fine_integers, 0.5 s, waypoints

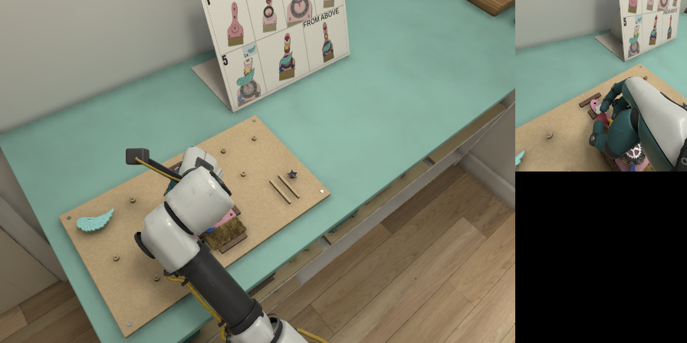R 659 -296 60, 42 17 -89, 37 -93 -1, 7, tips 18 31 107, 19 62 108, 7 44 63, -10 42 56, -22 42 51. Base. Camera 343 -71 670, 29 -48 -83, -76 -64 10
65882,-29556,5954,-29127,-5644,-6926,747,1823,3064,10672,1860,6178,10845,669,4444,6279,-1046,4239,5592,-2199,4191,5084,0,0,0

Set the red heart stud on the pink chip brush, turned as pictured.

68130,-33155,3554,-30203,-1906,-7166,0,1856,3669,10376,1991,5227,10419,669,4394,6345,-1069,4261,5577,-2140,4151,5110,2,0,0
